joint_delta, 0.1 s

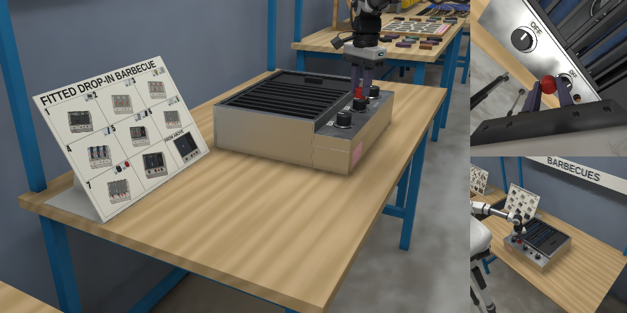R joints -73 108 96 133 82 74 -120, 588 46 174, 1 1 -100, 88 -47 0, 29. Torso joints 669. Base. Camera 257 1268 543, 47 -78 -42, -86 -51 -2

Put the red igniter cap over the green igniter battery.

R597502505493496491360471
